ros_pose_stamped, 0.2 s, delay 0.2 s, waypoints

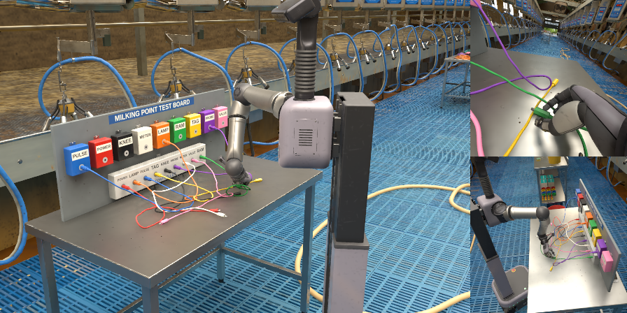R 299 -397 819, 39 -49 -78, -78 -63 1, 8, tips 13 25 105, 13 54 106, 5 37 62, -8 34 56. Base. Camera 120 1473 1530, 10 -95 -30, -100 -10 0
pose: {position: {x: 0.2992, y: -0.3969, z: 0.8191}, orientation: {x: 0.852, y: -0.405, z: 0.300, w: 0.146}}
gripper: {position: 0.0081}
thumb: {thumb_x: 0.0126, thumb_y: 0.0246, thumb_z: 0.1046}
index: {index_x: 0.0133, index_y: 0.0541, index_z: 0.1055}
middle: {middle_x: 0.0050, middle_y: 0.0366, middle_z: 0.0622}
ring: {ring_x: -0.0083, ring_y: 0.0338, ring_z: 0.0556}
base: {forward: 0.0000, left: 0.0000, turn_left: 0.000}

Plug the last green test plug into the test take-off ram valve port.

pose: {position: {x: 0.2981, y: -0.3996, z: 0.8091}, orientation: {x: 0.852, y: -0.405, z: 0.299, w: 0.145}}
gripper: {position: 0.0078}
thumb: {thumb_x: 0.0125, thumb_y: 0.0245, thumb_z: 0.1045}
index: {index_x: 0.0129, index_y: 0.0546, index_z: 0.1050}
middle: {middle_x: 0.0050, middle_y: 0.0366, middle_z: 0.0620}
ring: {ring_x: -0.0085, ring_y: 0.0341, ring_z: 0.0553}
base: {forward: 0.0003, left: 0.0000, turn_left: 0.000}
